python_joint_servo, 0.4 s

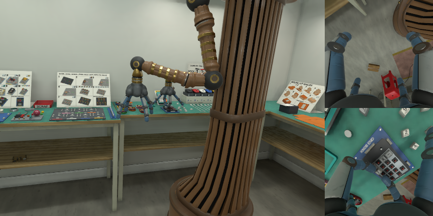R joints 7 14 -41 80 9 -91 -127, 570 -9 813, 0 0 -100, -94 35 0, 29, tips 0 -24 163, 146 0 158, 0 24 163, -144 0 159. L joints 11 -25 41 124 17 -104 45, 199 538 915, 0 0 -100, 0 -100 0, 195, tips 0 110 179, 110 0 179, 0 -110 179, -110 0 179. Torso joints 581. Base. Camera -855 1211 1276, 75 -62 -25, -62 -78 7
right.servo_j([0.121, 0.238, -0.710, 1.403, 0.154, -1.583, -2.212])
right.gripper.move(0.029)
right.move_thumb(0.000, -0.024, 0.163)
right.move_index(0.146, 0.000, 0.158)
right.move_middle(0.000, 0.024, 0.163)
right.move_ring(-0.144, 0.000, 0.159)
left.servo_j([0.190, -0.437, 0.718, 2.156, 0.290, -1.806, 0.781])
left.gripper.move(0.195)
left.move_thumb(0.000, 0.110, 0.179)
left.move_index(0.110, 0.000, 0.179)
left.move_middle(0.000, -0.110, 0.179)
left.move_ring(-0.110, 0.000, 0.179)
torso.move(0.581)
base.move(0.000, 0.000, 0.000)

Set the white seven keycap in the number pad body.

right.servo_j([0.124, 0.240, -0.711, 1.414, 0.145, -1.588, -2.213])
right.gripper.move(0.030)
right.move_thumb(0.000, -0.025, 0.163)
right.move_middle(0.000, 0.025, 0.163)
right.move_ring(-0.147, 0.000, 0.157)
